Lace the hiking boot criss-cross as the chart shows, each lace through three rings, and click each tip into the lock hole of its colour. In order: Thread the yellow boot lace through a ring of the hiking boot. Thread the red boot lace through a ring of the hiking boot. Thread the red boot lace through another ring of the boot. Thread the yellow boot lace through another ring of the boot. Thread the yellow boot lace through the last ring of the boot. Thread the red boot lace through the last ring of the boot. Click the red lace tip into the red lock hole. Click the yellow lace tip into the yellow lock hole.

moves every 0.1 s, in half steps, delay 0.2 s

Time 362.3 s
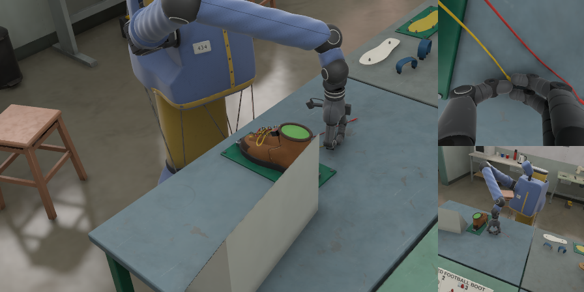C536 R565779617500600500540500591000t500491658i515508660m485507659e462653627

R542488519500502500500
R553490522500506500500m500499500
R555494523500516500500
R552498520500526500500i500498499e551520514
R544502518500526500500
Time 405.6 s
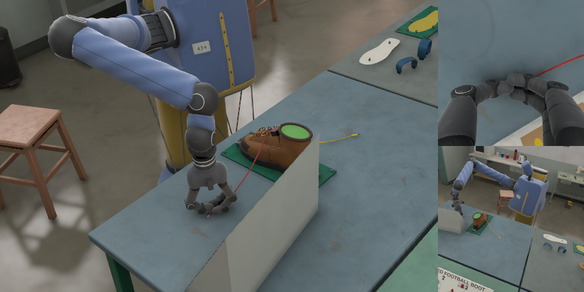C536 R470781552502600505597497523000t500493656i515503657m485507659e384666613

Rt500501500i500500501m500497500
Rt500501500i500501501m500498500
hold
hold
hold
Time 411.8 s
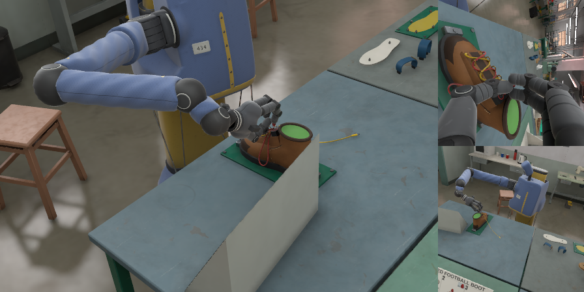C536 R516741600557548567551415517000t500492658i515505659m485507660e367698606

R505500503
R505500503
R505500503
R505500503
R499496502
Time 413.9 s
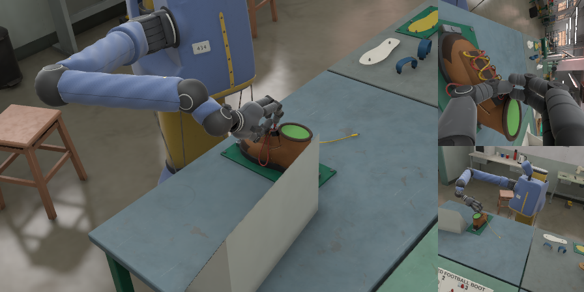C536 R517741600557548567551416517000t500492658i515505659m485507660e367699606

R502500501
R505500503
R500496502
R499496502
hold
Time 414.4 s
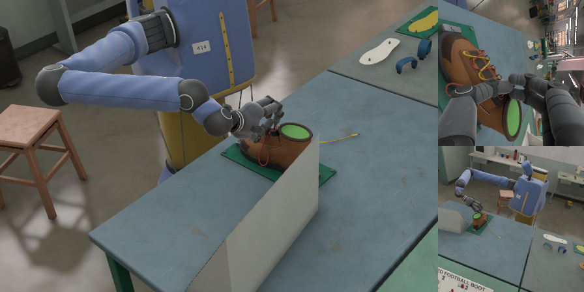C536 R518741600557548567551416517000t500492658i515505659m485507660e368699606

hold
hold
hold
hold
R503498503
R503500503
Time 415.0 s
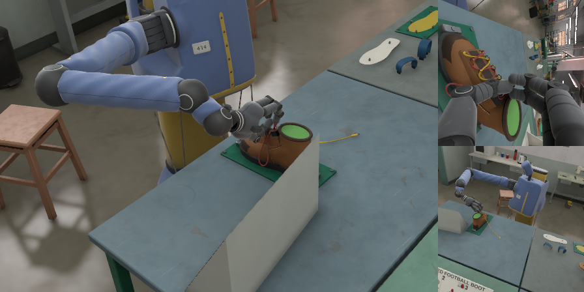C536 R517741600557548567551416517000t500492658i515505659m485507660e368699606

R503500503
R500496502
hold
hold
hold
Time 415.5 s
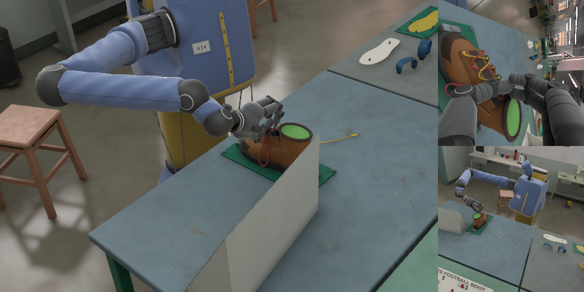C536 R517741600557548567551416517000t500492658i515505659m485507660e368699606

hold
hold
R500498502
R502500501
R500498502
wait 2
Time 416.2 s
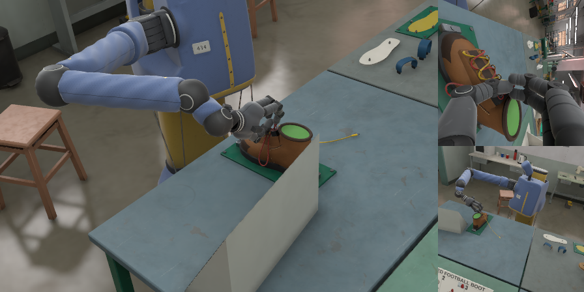C536 R517741600557548567551416517000t500492658i515505659m485507660e368699606

hold
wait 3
R499498502495502503500
R496496499487506507500
R496496499482510511500
R496496499476512512500
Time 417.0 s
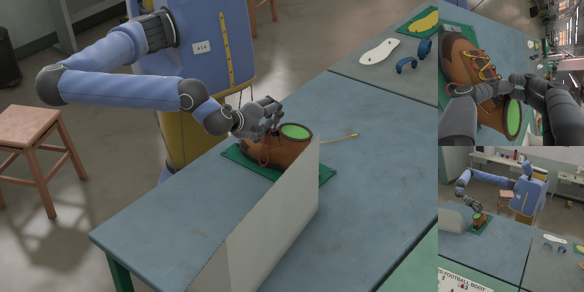C536 R517741600557550565552417518000t500492658i515505660m485508660e367696606

R495496497472514513500
R495496497473514515500
R497498497479510514500m500496498
R499500496486508510500t500503498i500498499
R501504496495504505500
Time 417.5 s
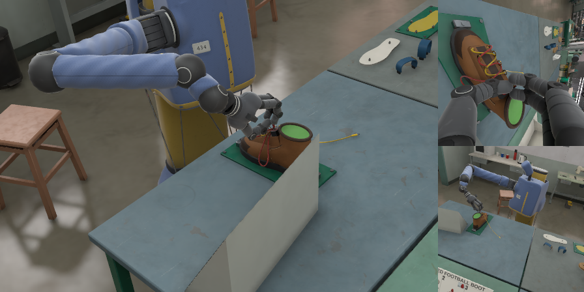C536 R516741599557569546564428529000t500492658i515505660m485508660e365686610

R503508495504498501500t500504498m500495498
R505510497510496498500i500497498m500494497
R507514496510496498500t500504498
R508514498m500493497
R506512501502498501500t500504498i500496498m500492497
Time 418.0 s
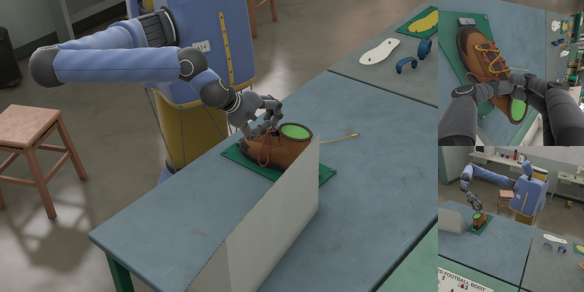C536 R515742597556570545565429528000t500493657i515504659m485510660e366687609

Rm500491497
Rt500505498
Ri500495498m500490497
R506510501508498498500
R506510499517494494500t500506497i500495497m500489496
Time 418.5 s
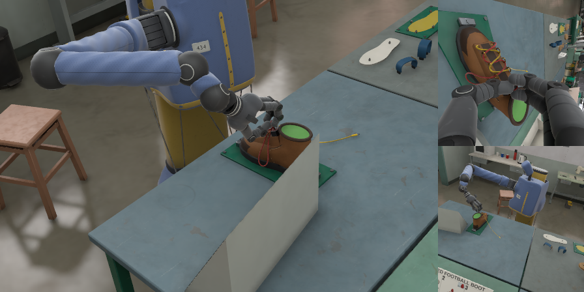C536 R516743597555569547565429528000t500494656i515504659m485510660e367687609

R505512497521490493500
R505514497523488492500
R508514498519492493500t500507496i500494497m500488495
R508512500509496496500
hold
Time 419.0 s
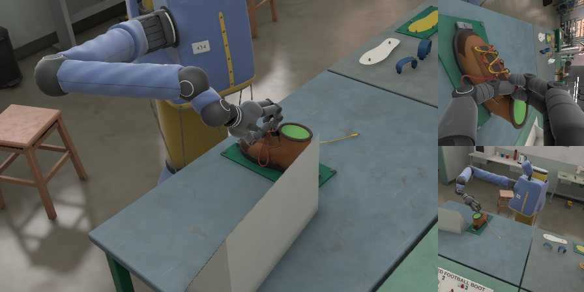C536 R515743596555557561558421521000t500495655i515504658m485511660e369693607

Ri500493496m500487494
Rt500508496
R506506507501500504500
R508504508495504514500i500492496m500486494e517472502
R509502510489508523500e522454505
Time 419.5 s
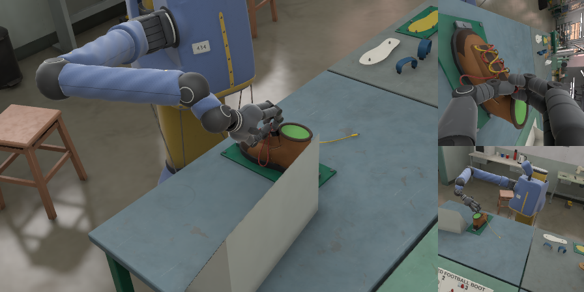C536 R516743595555556561558421520000t500495655i515504658m485511660e370694606

R509502512480510517500t500509496m500485493e509458510
R507506513473510507500
R502508510472508495500t500510495i500491495m500484492
R500508508474504486500
R502508508483502490500
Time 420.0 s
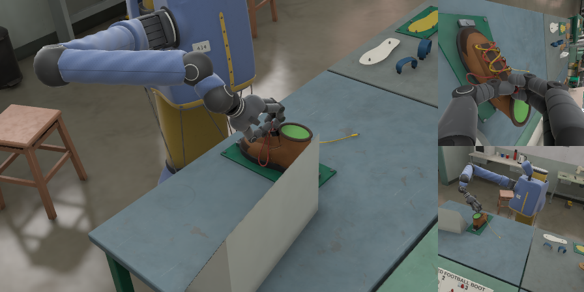C536 R516744596554571546567431528000t500495655i515503658m485511660e370685609

R503506505t500511494i500490495
Ri500490494m500483491
hold
R503506505504498499500t500512493i500489494m500482491
R503506503511494493500
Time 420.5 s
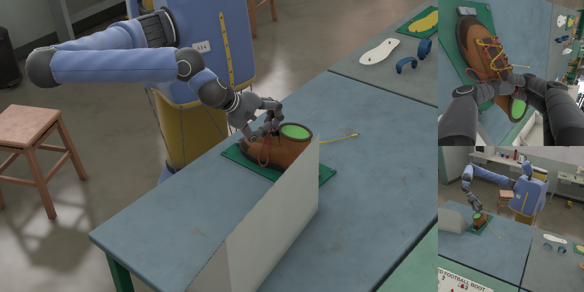C536 R516744597559572538563430534000t500495655i515503658m485511660e363687611

R502506500520488489500
R501506498526486489500
R502506500529486493500
R504506501530488497500
R504506501527488500500
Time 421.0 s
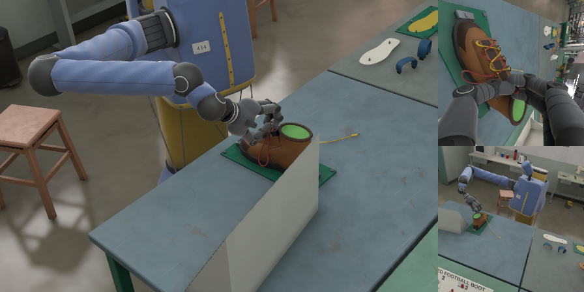C536 R516744596559560554555421526000t500496655i515503658m485511661e365693608

R505506503519492502500
R505506505
hold
hold
R506506507497500503500
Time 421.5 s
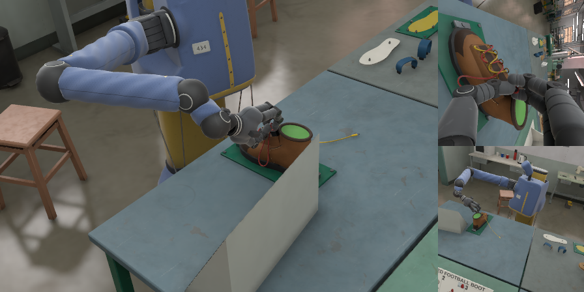C536 R516744595556552564554418519000t500496655i515503658m485511661e369696606

R506506509491504506500e497482505
R506508509485508508500
R506506509483508508500
R506508509487506507500
hold
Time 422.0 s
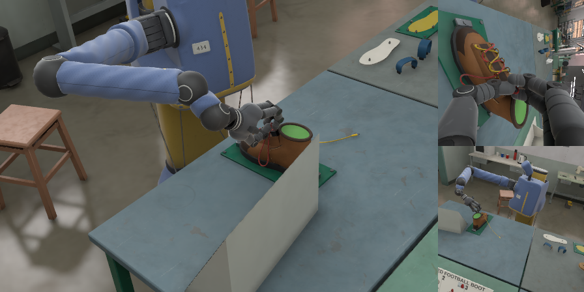C536 R516744596557560556559423524000t500496654i515503658m485511661e368691608

R505508505499500502500
hold
hold
R503504505
hold
